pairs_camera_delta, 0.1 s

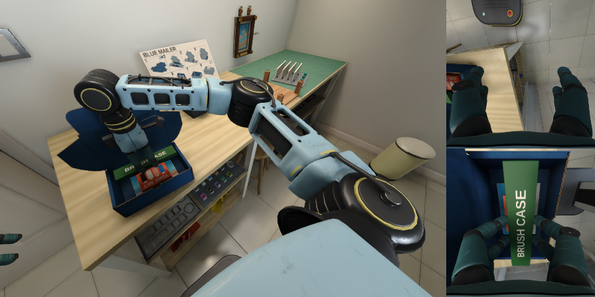R -235 38 455, 1 68 73, 59 59 -55, 35, tips 19 -25 131, 19 26 131, -19 26 131, -19 -25 131. L -426 206 236, 8 63 77, -80 50 -32, 112, tips 19 66 131, 19 -66 131, -19 -66 131, -19 66 131. Base. Head -36 47. Camera 1274, 0 -68 -73

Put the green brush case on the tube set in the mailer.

R: position x=-7 y=+33 z=+39 rotation rx=+0.3 ry=-0.5 rz=+0.4 grip=-15 thumb thumb_x=+0 thumb_y=+8 thumb_z=-2 index index_x=+0 index_y=-13 index_z=-3 middle middle_x=+0 middle_y=-13 middle_z=-3 ring ring_x=+0 ring_y=+12 ring_z=-3 | L: position x=+0 y=+0 z=+0 thumb thumb_x=+0 thumb_y=+0 thumb_z=+0 index index_x=+0 index_y=+0 index_z=+0 middle middle_x=+0 middle_y=+0 middle_z=-1 ring ring_x=+0 ring_y=+0 ring_z=+0 | base forward=+0 left=+0 turn_left=+0.0
